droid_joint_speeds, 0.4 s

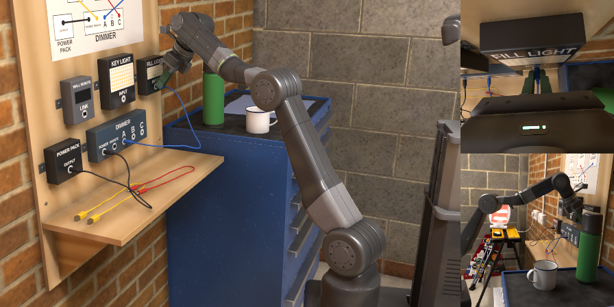R joints 33 43 17 12 87 -18, 653 -410 250, 57 -12 -81, -21 -98 -1, 11. Torso joints 278. Base. Camera 189 1148 589, 15 -93 -33, -99 -16 1

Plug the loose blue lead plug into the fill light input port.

[0.01, -0.03, 0.05, 0.00, -0.03, -0.01, 0.78, 0.000, 0.001, 0.000, 0.001]
